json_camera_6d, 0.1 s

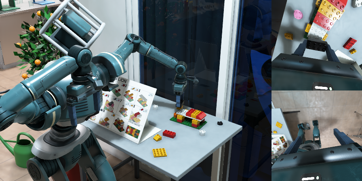R -170 81 1182, 3 91 41, -54 36 -76, 110. L 252 67 1979, 3 91 41, -38 38 -84, 62. Base. Camera 988, -3 -91 -41
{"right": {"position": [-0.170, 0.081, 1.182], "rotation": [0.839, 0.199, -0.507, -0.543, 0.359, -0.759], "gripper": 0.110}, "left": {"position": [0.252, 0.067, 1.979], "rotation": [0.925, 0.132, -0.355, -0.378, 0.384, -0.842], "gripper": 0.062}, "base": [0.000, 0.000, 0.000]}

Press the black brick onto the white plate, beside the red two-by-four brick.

{"right": {"position": [-0.169, 0.081, 1.182], "rotation": [0.839, 0.199, -0.506, -0.543, 0.358, -0.759], "gripper": 0.110}, "left": {"position": [0.284, 0.074, 1.969], "rotation": [0.827, 0.210, -0.522, -0.562, 0.349, -0.750], "gripper": 0.053}, "base": [0.000, 0.000, 0.000]}
